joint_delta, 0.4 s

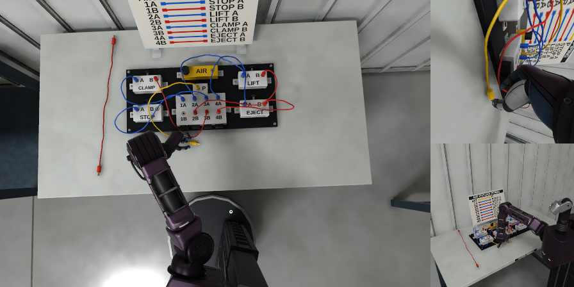R joints -57 131 -14 115 78 -68 123, 186 -483 884, -72 -6 -70, 9 -100 0, 14, tips 12 21 104, 13 58 105, 6 37 62, -8 34 56, -18 32 50. Torso joints 681. Base. Camera 44 -372 2113, 3 -10 -99, -98 -21 -1

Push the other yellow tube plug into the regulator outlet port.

R449481525471491508512499t500500500i500500500m500499500r500500499l500500500 B500500500
